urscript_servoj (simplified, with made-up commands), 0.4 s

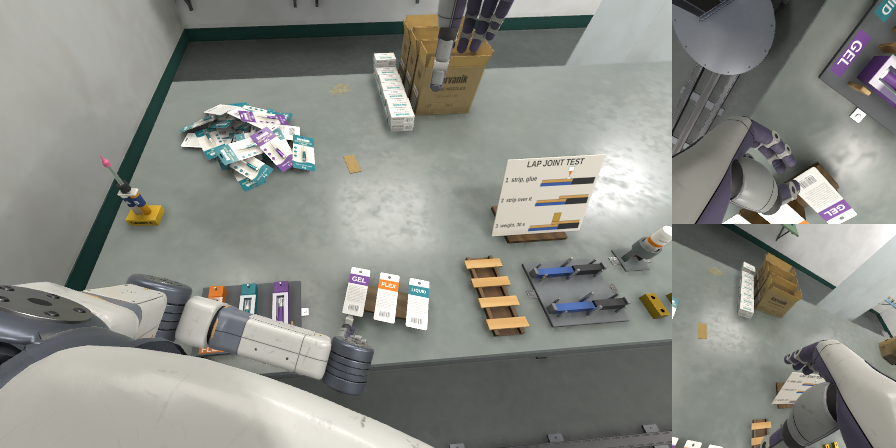R joints 115 7 -91 81 -102 86 -105, 582 68 582, 0 0 -100, 100 0 0, 96, tips 15 -12 123, 21 106 124, 4 106 125, -13 107 122, -28 104 102. L joints 22 29 -83 110 -1 -86 -85, 362 106 78, 87 19 -46, 45 9 89, 14, tips 15 -32 125, 23 -61 125, 6 -61 125, -10 -40 66, -21 -39 59. Torso joints 895. Base. Camera 117 29 798, 55 24 -80, 40 -92 0
right: servoj([2.0042, 0.1287, -1.5923, 1.4216, -1.7721, 1.4929, -1.8383])
right: rq_move(0)
right: set_thumb([0.015, -0.012, 0.123])
right: set_index([0.021, 0.106, 0.124])
right: set_middle([0.004, 0.106, 0.125])
right: set_ring([-0.013, 0.107, 0.122])
right: set_little([-0.028, 0.104, 0.102])
left: servoj([0.3753, 0.5132, -1.4523, 1.9247, -0.0165, -1.5046, -1.4878])
left: rq_move(218)
left: set_thumb([0.015, -0.032, 0.125])
left: set_index([0.023, -0.061, 0.125])
left: set_middle([0.006, -0.061, 0.125])
left: set_ring([-0.010, -0.040, 0.066])
left: set_little([-0.021, -0.039, 0.059])
set_torso([0.895])
set_base([0.000, 0.000, 0.0000])

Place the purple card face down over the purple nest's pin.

left: servoj([0.3705, 0.5068, -1.4620, 1.8494, -0.0308, -1.4241, -1.4857])
left: rq_move(219)
left: set_index([0.023, -0.061, 0.126])
